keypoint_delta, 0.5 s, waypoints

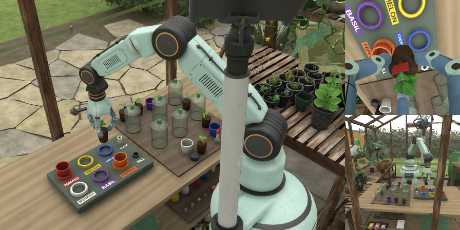R -257 886 1072, 1 100 0, 4 0 100, 36, tips 0 -25 146, 24 13 146, -22 14 147. Base. Camera 1076, 1 60 80, 100 -1 0

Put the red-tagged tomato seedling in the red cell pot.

R396526441499500514497500484t500504498i494497498m507496497 B500500500
